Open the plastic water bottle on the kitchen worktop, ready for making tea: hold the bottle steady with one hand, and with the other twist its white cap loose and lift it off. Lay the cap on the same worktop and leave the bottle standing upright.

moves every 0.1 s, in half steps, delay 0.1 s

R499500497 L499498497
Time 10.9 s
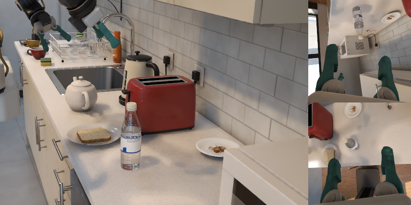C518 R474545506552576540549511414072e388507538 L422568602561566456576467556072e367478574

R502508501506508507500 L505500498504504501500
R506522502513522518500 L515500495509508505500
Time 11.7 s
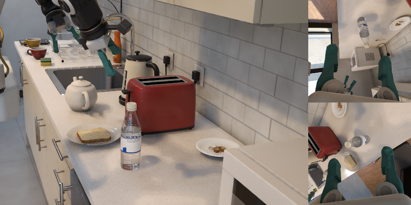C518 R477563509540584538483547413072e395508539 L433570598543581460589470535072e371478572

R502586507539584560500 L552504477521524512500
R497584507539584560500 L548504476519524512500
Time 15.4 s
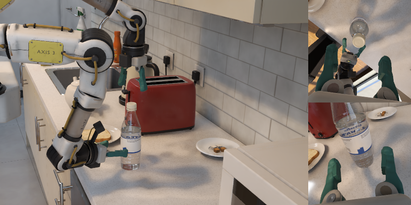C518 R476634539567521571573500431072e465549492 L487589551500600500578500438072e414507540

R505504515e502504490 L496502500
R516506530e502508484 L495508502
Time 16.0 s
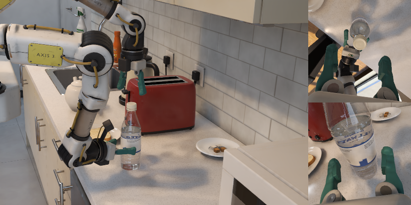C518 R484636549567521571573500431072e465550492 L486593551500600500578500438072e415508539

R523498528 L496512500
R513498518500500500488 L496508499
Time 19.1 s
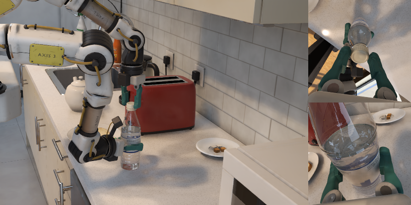C518 R488635554567521571573500431063e465550494 L486603551500600501578500438030e418512539

L497498501498498499500
L498498499498488499500e500508494
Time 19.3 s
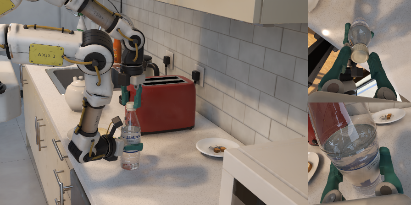C518 R488635554567521571573500431063e465550494 L486603551500600500578500438030e418512539

L498496499500476500500
L496496499500460500500
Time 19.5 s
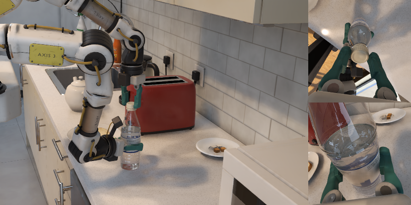C518 R488635554566521572573500432063e465550493 L486603551500600500581500442030e418513537

L497496501498444499500
L497498501498426499500
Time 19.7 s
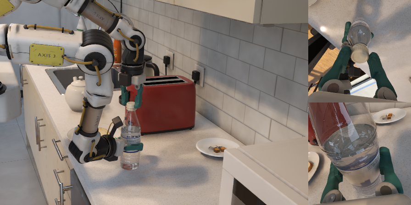C518 R488635553566521572573500432063e465550494 L486603551500600500589500454030e418514537

L497496501500414500500
L496496500500400500500
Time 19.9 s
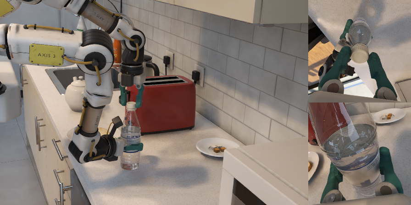C518 R488635553567521571573500432063e465550494 L486603551500600500596500472030e418514536

L496496500501392498500
L496498500500386500500
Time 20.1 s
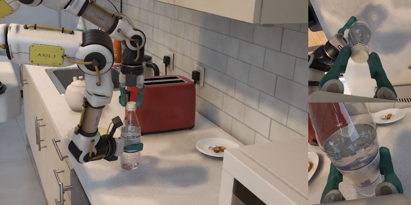C518 R488635554567521571573500431063e465550494 L486603551500600500599500515030e417516533

L496498500500386500500
L496496500500386500500
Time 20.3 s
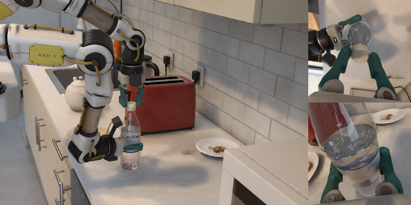C518 R488635553567521571573500431063e465550494 L486603551500600500585500552030e417518531

L496496500500386500500
L496496500498384499500
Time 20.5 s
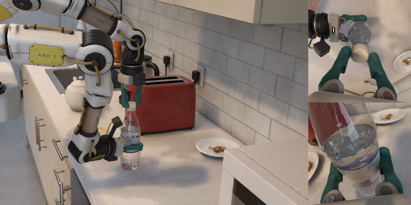C518 R488635553567521571573500431063e465550494 L486603551500600501559499581030e416519529

L496498500498384499500
L496498500498386499500
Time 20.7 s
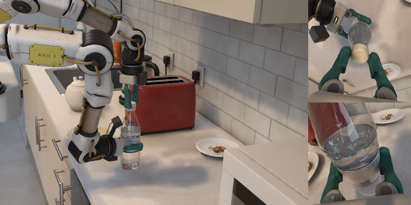C518 R488635553567521571573500431063e465550494 L486603551501600500522499597030e416521528

L496496499497386501500
L496496499497384501500
